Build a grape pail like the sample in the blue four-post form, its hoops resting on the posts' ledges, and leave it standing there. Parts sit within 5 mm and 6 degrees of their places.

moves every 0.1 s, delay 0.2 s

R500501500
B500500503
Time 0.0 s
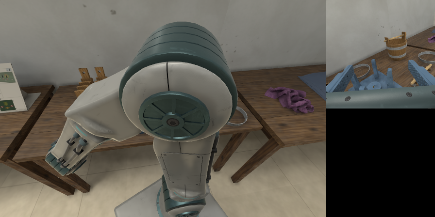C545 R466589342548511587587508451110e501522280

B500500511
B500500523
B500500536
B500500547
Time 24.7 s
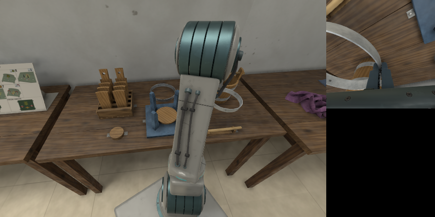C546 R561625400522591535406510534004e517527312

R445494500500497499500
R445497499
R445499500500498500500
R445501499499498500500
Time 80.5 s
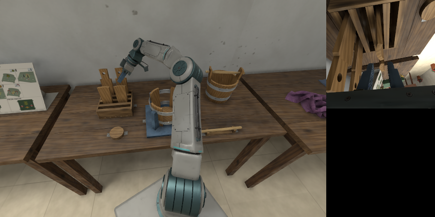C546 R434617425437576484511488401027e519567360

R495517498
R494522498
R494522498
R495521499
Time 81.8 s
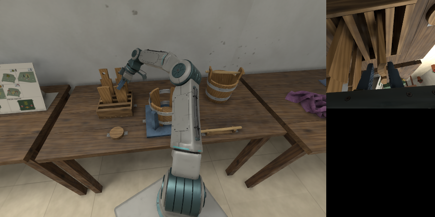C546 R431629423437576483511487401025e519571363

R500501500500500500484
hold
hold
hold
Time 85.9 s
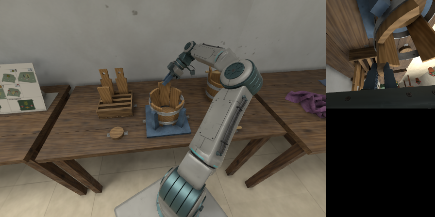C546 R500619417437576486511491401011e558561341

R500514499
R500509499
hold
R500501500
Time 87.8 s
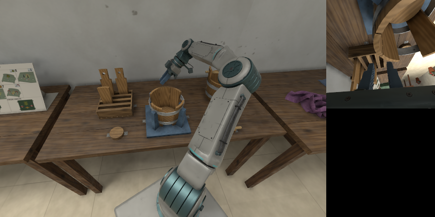C545 R494614417437576486511490401026e556559341

R445496503e475502515
R444496503499500500500
R445496503
R445496503
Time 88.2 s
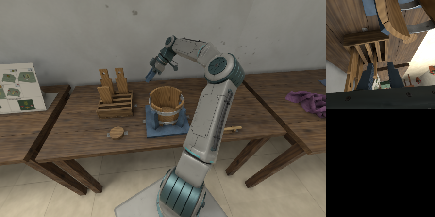C545 R473611419437576485511489401027e546558346

R445496503
R445496503500500500500
R445496503
R445497503
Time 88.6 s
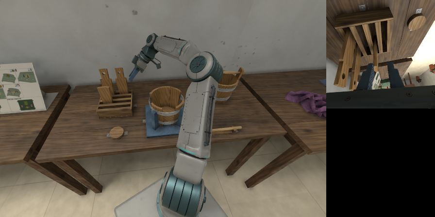C546 R450610420437576484511488401027e533560353

R445497503
R446499503
R450508502
R458519501
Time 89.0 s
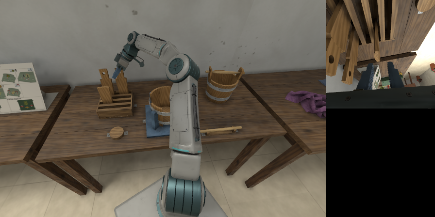C546 R427608422437576484511488401027e516564358

R472523500
R485520499
R495512499
R499505499
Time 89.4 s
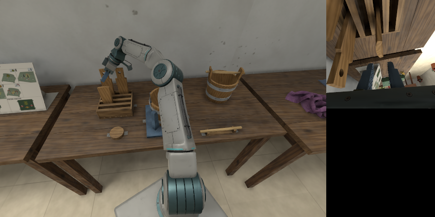C546 R411615422438576484511488401027e502570362

hold
R501501500499500500500
R500501500
hold
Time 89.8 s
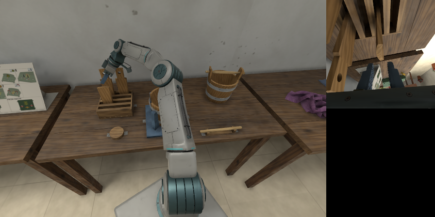C546 R410617422437576484511488401027e502571362

R499502500
R498508499
R495516499
R494522498
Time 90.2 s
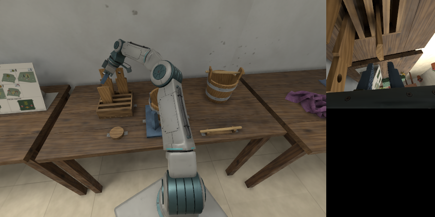C545 R410617422437576483511487401027e502571362

R493523498
R494520498
R495517498
R497511499
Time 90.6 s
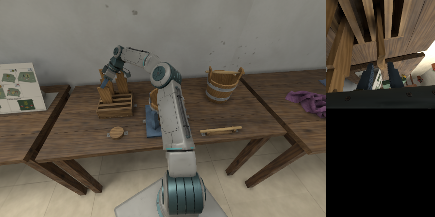C546 R408625421437576483511487401027e501574364

R499504500500501501500
hold
hold
hold
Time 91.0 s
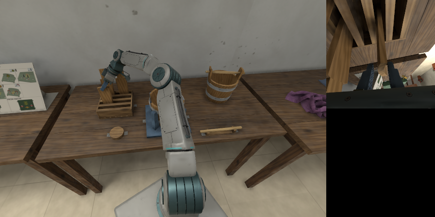C546 R407629421437576484511487401027e501575364

R500502500500500500489
R500501500
hold
hold
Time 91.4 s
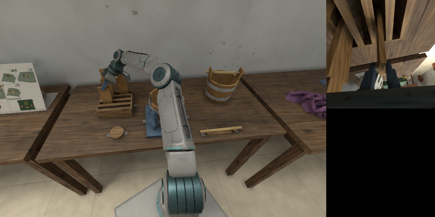C546 R407629421437576484510487401016e501575364

R500501500501500500484
hold
R500501500500500500500
hold
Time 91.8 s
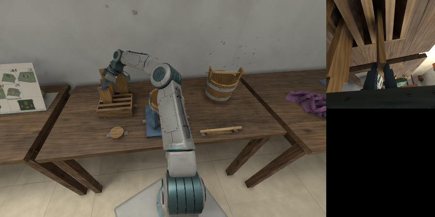C546 R406629421437576484511488401011e501575364

hold
R504490501
R509478502
R514466503
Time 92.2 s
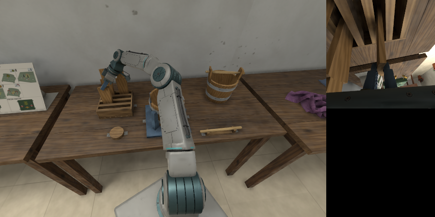C546 R407629421437576484511488401011e501575364

R517461504
R520459502500505500500e515480490
R523461499500511500500
R526467493500520500500
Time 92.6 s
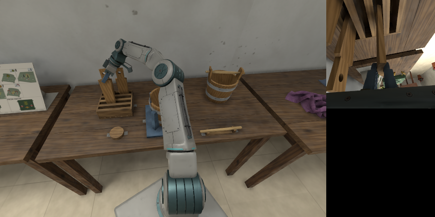C546 R413614422437576484510488401011e503570362

R528475489500527500500
R530481486500531500500
R530483486500532500500
R530483486499532500500
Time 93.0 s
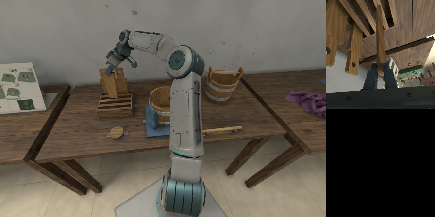C546 R424601419435576505478488403011e516553350

R531483486499532499500
R531483486500532499500
R531482486500532499500
R532482485500532500500
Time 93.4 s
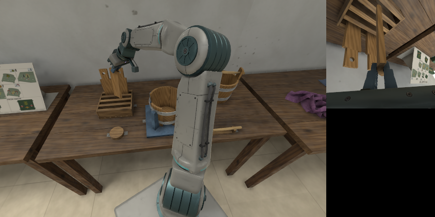C546 R436593414444576534437488423011e519534325

R533482484500532500500
R533483484500532500500
R532484484500532499500
R532486485500533499500
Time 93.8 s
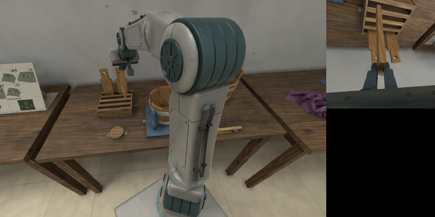C545 R450585407465575556409488460011e511524300

R531488484500533500500
R530491484500532500500
R529494484499532499500
R528496484499533499500
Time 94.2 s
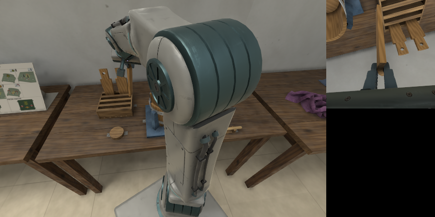C545 R463579400494575566401487505011e507522285

R526498484500533500500
R526500483500533500500
R527501482499532499500
R529502481499532499500
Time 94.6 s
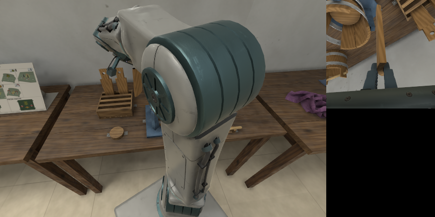C545 R474577393524576561414487549011e506521282

R532503479500533500500
R537504476500533500500
R541505474499532500500
R544506473499529499500
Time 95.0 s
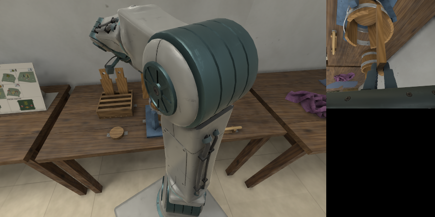C546 R487578384548576544446487583011e506522285

R543507474499525499500
R536506479499518500500
R525505486499512500500
R512503493499506500500
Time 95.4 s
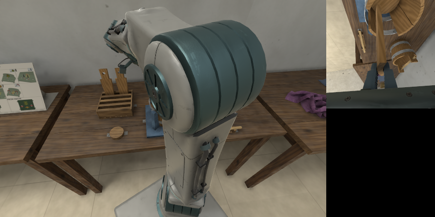C545 R504580373562576522481488597011e507521282

R504502498
R500501500500500500500
hold
R499502500
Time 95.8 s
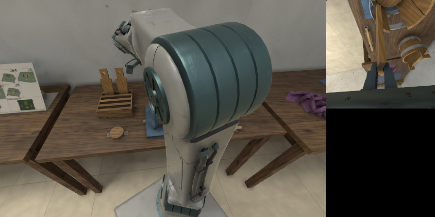C546 R509581370563576516489488599011e507521280

R500513501
R500526501
R500538502499500500500
R500544502499500500500
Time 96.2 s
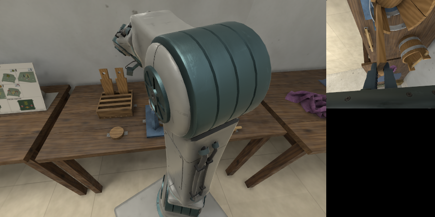C545 R509584370563576516489488599011e507521281

R500547502498500500500
R500547502
R500542501499500500500
R500536501e505503524
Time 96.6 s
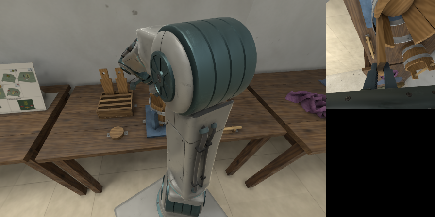C546 R509602371563576515489490599011e508522289

R500530501499500500500
R500527501
R499523501
R499519500
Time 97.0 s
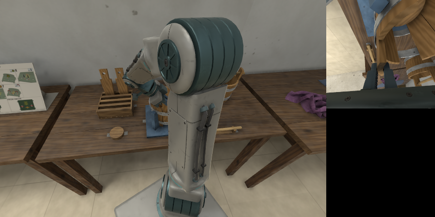C546 R509617372564576514489492599011e510524299

R500517500501500500500
R500514500
R500509500500500500500
hold
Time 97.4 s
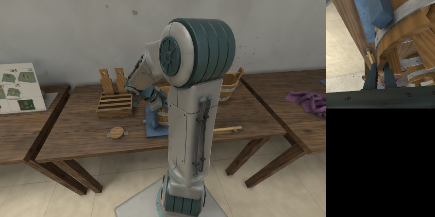C546 R509624372564576515489490599011e510525306

hold
hold
R500501500500500500513
hold
hold
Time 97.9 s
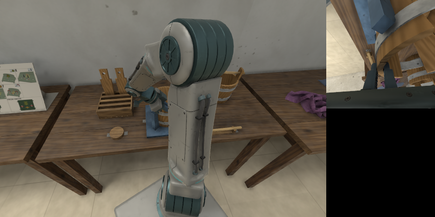C546 R509626372563576515489491599011e510526307

hold
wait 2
R500489500
R500477500
R498472501500499500500
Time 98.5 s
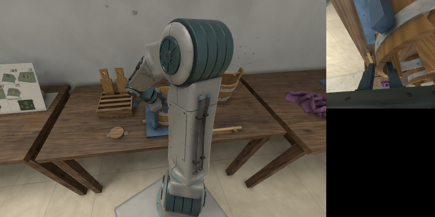C546 R509626372563576515489491599024e510526307

R495474506500497500509
R484479517499490500500
R472483527499483500519
R462487536499478499500
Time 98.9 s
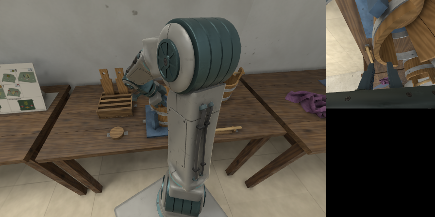C546 R508615373563576516487490599024e509524300

R459488540499476499509e501506522
R457488540498475499500
R457488540498475500507
R456488540499475500500
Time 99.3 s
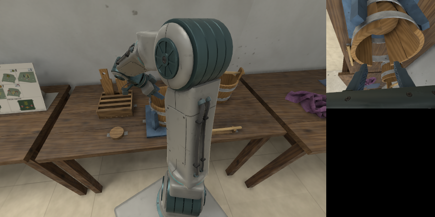C546 R494609387557576532459493591052e509525305

R456488541499474500504
R456488540499474499500e499511526
R455488540499474499500e499513528
R456488540500475499500e498514528
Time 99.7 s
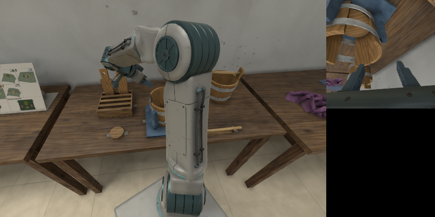C546 R476603404543577548430495571063e508528315

R455487539500475499500
R454488538499474499500
R455488539499474499503
R455489539500475500500e492524533
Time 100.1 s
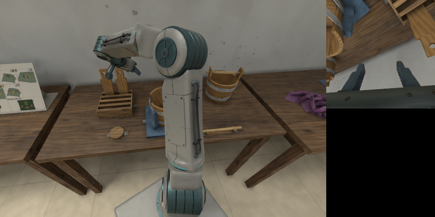C546 R457598420525577559409498541063e507535327

R456491538500475500500e490528534
R462501535500478499500e488530532
R470512531500483499500
R480519522500490500500
